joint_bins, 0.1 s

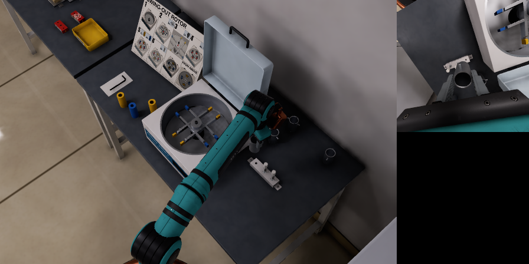R joints -49 6 83 0 91 24, 492 496 252, 0 -1 -100, -42 91 -1, 39. Base. Camera 286 -316 1709, 0 51 -86, 99 -9 -5

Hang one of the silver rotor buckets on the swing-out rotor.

120 127 130 128 127 130 67 128 128 128
